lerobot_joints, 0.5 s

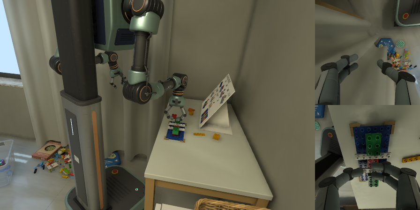R joints -16 3 110 -1 -101 60, 298 -264 64, -12 -6 -99, 50 -87 -1, 14, tips 0 -17 129, 12 15 131, -12 15 130. L joints -30 8 130 0 -80 -1, 333 278 135, 34 9 -94, -94 13 -33, 43, tips 0 31 145, 12 -30 147, -12 -30 147. Torso joints 790. Base. Camera -508 -789 569, 71 58 -40, 65 -76 6
{"right_j1.pos": -16.3, "right_j2.pos": 2.7, "right_j3.pos": 110.4, "right_j4.pos": -0.9, "right_j5.pos": -101.1, "right_j6.pos": 60.5, "right_grip.pos": 11, "right_thumb_x.pos": 0.0, "right_thumb_y.pos": -16.7, "right_thumb_z.pos": 129.4, "right_index_x.pos": 11.5, "right_index_y.pos": 14.7, "right_index_z.pos": 130.7, "right_middle_x.pos": -11.5, "right_middle_y.pos": 15.0, "right_middle_z.pos": 130.5, "left_j1.pos": -30.0, "left_j2.pos": 7.9, "left_j3.pos": 130.2, "left_j4.pos": 0.0, "left_j5.pos": -80.4, "left_j6.pos": -1.3, "left_grip.pos": 34, "left_thumb_x.pos": 0.0, "left_thumb_y.pos": 31.0, "left_thumb_z.pos": 145.3, "left_index_x.pos": 11.5, "left_index_y.pos": -29.5, "left_index_z.pos": 146.5, "left_middle_x.pos": -11.5, "left_middle_y.pos": -29.6, "left_middle_z.pos": 146.5, "t1.pos": 790.0, "forward.pos": 0.0, "left.pos": 0.0, "turn_left.pos": 0.0}

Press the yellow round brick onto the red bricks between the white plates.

{"right_j1.pos": -16.3, "right_j2.pos": 2.7, "right_j3.pos": 110.4, "right_j4.pos": -0.9, "right_j5.pos": -101.1, "right_j6.pos": 60.5, "right_grip.pos": 94, "right_thumb_x.pos": 0.0, "right_thumb_y.pos": -71.5, "right_thumb_z.pos": 146.3, "right_index_x.pos": 11.5, "right_index_y.pos": 69.8, "right_index_z.pos": 147.8, "right_middle_x.pos": -11.5, "right_middle_y.pos": 69.9, "right_middle_z.pos": 147.5, "left_j1.pos": -30.0, "left_j2.pos": 7.9, "left_j3.pos": 130.1, "left_j4.pos": 0.0, "left_j5.pos": -80.4, "left_j6.pos": -1.3, "left_grip.pos": 34, "left_thumb_x.pos": 0.0, "left_thumb_y.pos": 30.6, "left_thumb_z.pos": 145.2, "left_index_x.pos": 11.5, "left_index_y.pos": -29.5, "left_index_z.pos": 146.4, "left_middle_x.pos": -11.5, "left_middle_y.pos": -29.6, "left_middle_z.pos": 146.4, "t1.pos": 790.0, "forward.pos": 0.0, "left.pos": 0.0, "turn_left.pos": 0.0}
